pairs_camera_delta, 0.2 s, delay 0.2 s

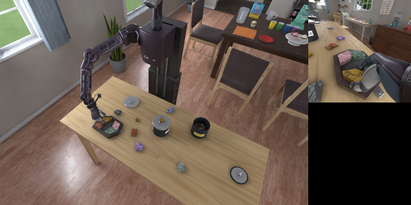R -343 114 1225, 50 51 70, 13 76 -64, 28, tips 13 11 104, 12 68 106, 5 36 61, -9 34 52, -18 33 47. Base. Camera 1049, 2 -65 -76

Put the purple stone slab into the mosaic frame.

position x=+0 y=-21 z=-25 grip=+10 thumb thumb_x=+0 thumb_y=-7 thumb_z=+0 index index_x=+0 index_y=+7 index_z=+0 middle middle_x=+0 middle_y=+0 middle_z=+0 ring ring_x=+0 ring_y=+0 ring_z=+3 little little_x=+1 little_y=+0 little_z=+1 | base forward=+0 left=+0 turn_left=+0.0
